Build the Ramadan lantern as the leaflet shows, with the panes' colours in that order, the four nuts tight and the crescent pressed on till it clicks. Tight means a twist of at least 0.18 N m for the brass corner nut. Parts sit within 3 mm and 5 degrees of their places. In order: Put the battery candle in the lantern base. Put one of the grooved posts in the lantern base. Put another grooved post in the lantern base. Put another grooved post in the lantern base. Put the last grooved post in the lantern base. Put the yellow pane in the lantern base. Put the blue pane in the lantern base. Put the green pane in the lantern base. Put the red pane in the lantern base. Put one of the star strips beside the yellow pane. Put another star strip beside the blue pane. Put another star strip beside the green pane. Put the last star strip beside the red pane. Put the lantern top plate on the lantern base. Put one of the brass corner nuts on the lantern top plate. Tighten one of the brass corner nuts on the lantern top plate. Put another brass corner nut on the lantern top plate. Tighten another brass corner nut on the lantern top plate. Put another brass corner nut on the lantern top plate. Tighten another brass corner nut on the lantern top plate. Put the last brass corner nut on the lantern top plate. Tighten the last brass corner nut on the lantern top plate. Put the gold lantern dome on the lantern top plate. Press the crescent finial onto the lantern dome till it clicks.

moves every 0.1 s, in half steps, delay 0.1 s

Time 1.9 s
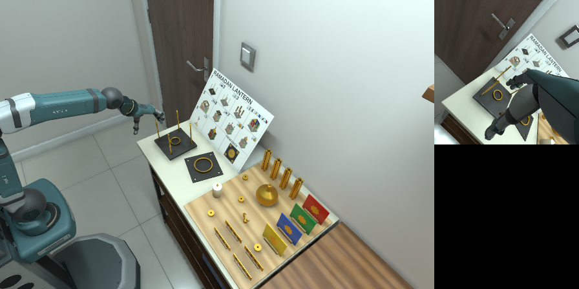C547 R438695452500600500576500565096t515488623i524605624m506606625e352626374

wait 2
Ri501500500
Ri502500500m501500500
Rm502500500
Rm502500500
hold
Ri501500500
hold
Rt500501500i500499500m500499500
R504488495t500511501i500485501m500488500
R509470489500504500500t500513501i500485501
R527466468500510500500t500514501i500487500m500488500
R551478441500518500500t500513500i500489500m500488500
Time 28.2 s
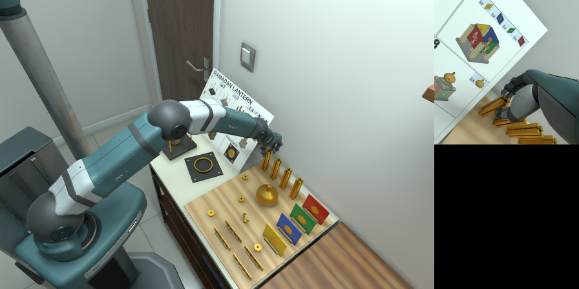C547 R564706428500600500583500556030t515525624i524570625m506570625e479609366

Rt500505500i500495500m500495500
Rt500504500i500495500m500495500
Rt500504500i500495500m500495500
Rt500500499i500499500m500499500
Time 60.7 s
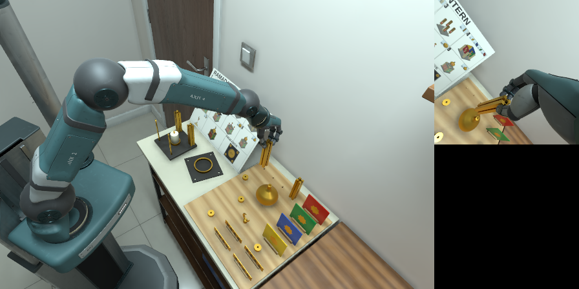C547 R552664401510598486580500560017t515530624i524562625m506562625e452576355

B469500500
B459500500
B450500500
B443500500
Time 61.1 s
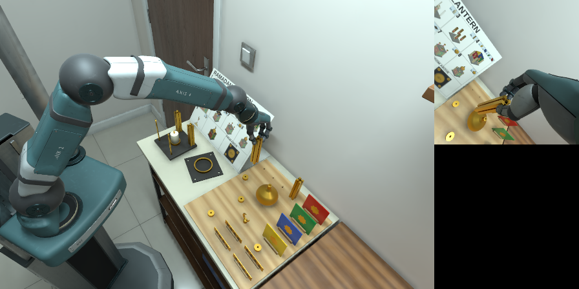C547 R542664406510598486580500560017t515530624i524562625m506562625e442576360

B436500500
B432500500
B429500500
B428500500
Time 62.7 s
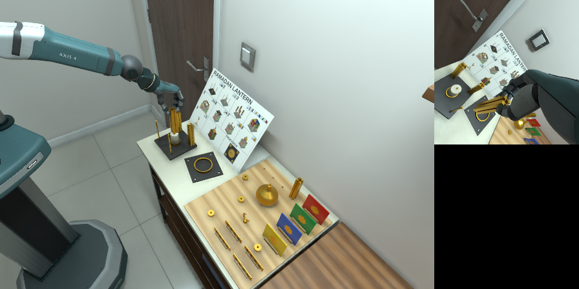C547 R468663441511598486580500560017t515530624i524562625m507562625e367576395

hold
R497496500
R493486502
R483478507500498500500
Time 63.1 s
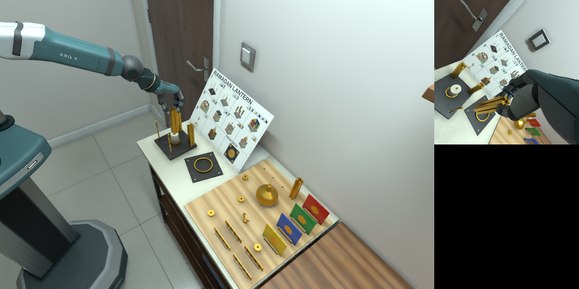C547 R468663441510598486580500560017t515530624i524562625m507562625e367576395

R466492515501496498500
R453516523501494498500
R463532518
R481532510502498501500
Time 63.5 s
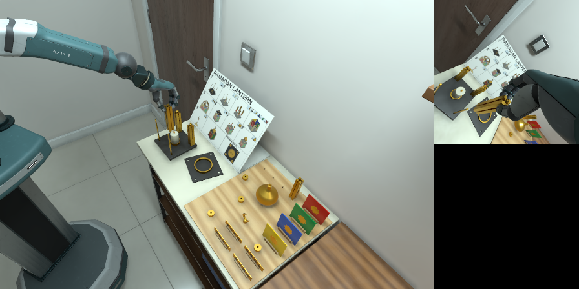C547 R462663444512598487578499562017t515530624i524562625m507562625e363574395

R493522505t502515496i498492497m499493497
hold
hold
R498498499
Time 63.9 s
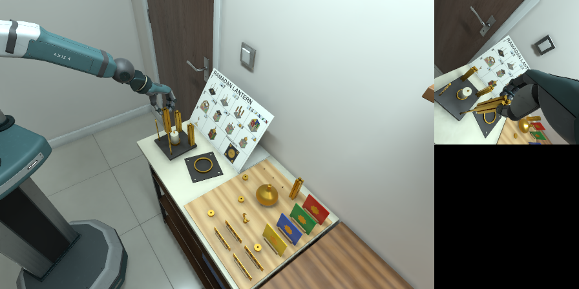C547 R460667446511599488578499563017t515530624i524562625m506562625e364574396

R498500499
R500508500499498502500
R500514500497498503500
R500516500
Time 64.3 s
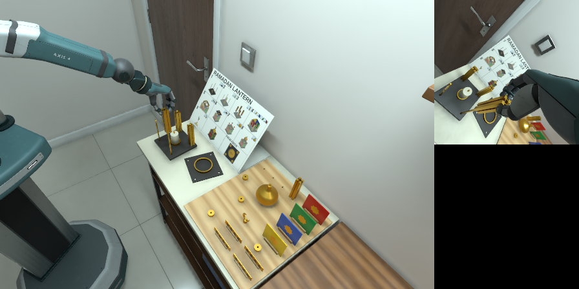C547 R459668446511599487578500563017t515530624i524562625m506562625e364574396

R501514498
R498512499
R498510499
hold
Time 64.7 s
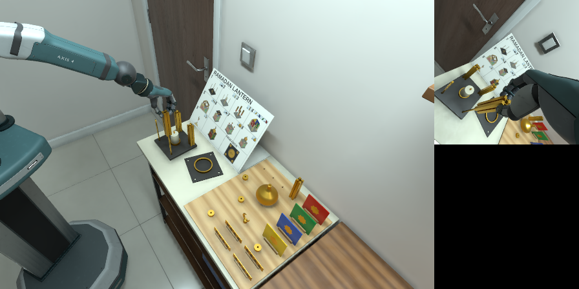C547 R459671445510599486577501563017t515530624i524562625m506562625e365575397

hold
hold
R500518500
R500538500
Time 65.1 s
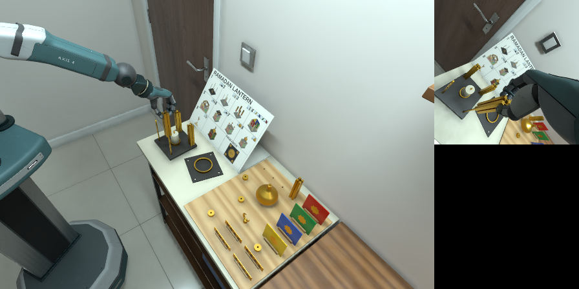C547 R459672445510599486577501563017t515530624i524562625m506562625e365576397

R500556500
R500564500
R498570499
R498570499
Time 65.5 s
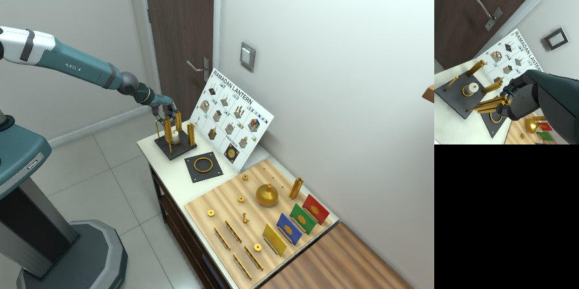C547 R459682446510599486577501563017t515530624i524562625m506562625e369579399

R500570500
R500568500
R498556499
R498540499
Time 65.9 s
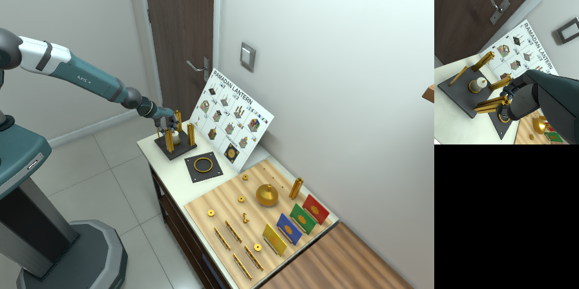C547 R459697446510599486577501563017t515530624i524562625m506562625e375585402

R498526499
R500520500
hold
hold
